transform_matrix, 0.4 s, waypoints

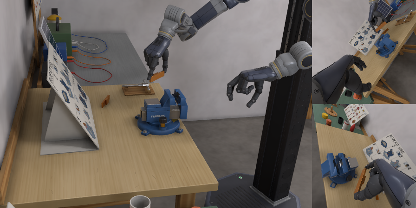R 574 -96 179, 0 -3 -100, 93 38 -1, 59, tips 15 -1 125, 15 100 125, 6 45 63, -10 43 56, -22 41 51. L 472 261 190, 33 -7 -94, -71 63 -30, 48, tips 15 -16 124, 23 -79 125, 6 -78 125, -10 -41 66, -22 -39 59. Base. Camera 1317 1082 692, -48 -77 -42, -85 52 4
right matrix: -0.376 0.926 0.000 0.574 0.926 0.376 -0.026 -0.096 -0.024 -0.010 -1.000 0.179; gripper: 0.059; thumb: 0.015 -0.001 0.125; index: 0.015 0.100 0.125; middle: 0.006 0.045 0.063; ring: -0.010 0.043 0.056; little: -0.022 0.041 0.051
left matrix: -0.616 -0.714 0.332 0.472 -0.770 0.634 -0.068 0.261 -0.162 -0.298 -0.941 0.190; gripper: 0.048; thumb: 0.015 -0.016 0.124; index: 0.023 -0.079 0.125; middle: 0.006 -0.078 0.125; ring: -0.010 -0.041 0.066; little: -0.022 -0.039 0.059
base: 0.000 0.000 0.000

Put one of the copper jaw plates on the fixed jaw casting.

right matrix: -0.621 0.784 -0.005 0.570 0.784 0.620 -0.036 -0.063 -0.026 -0.026 -0.999 0.187; gripper: 0.043; thumb: 0.015 0.014 0.126; index: 0.015 0.087 0.128; ring: -0.010 0.044 0.056; little: -0.021 0.041 0.051
left matrix: -0.616 -0.714 0.332 0.471 -0.770 0.634 -0.068 0.261 -0.162 -0.298 -0.941 0.190; thumb: 0.015 -0.015 0.124; index: 0.024 -0.079 0.125; middle: 0.006 -0.079 0.125
